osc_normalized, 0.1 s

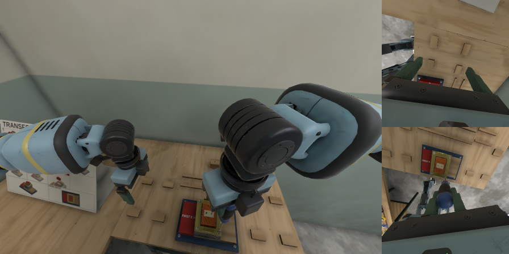R 308 -81 245, 0 -1 -100, 30 -95 1, 29. L 426 175 131, 0 0 -100, 99 -15 0, 106. Head 0 38. Camera 182 0 564, 79 0 -62, 0 -100 0

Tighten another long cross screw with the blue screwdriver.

[0.000, 0.000, 0.000, 0.002, 0.003, 0.334, 1.00, 0.000, 0.000, 0.000, 0.000, 0.000, 0.000, -0.93, 0.000, 0.000]
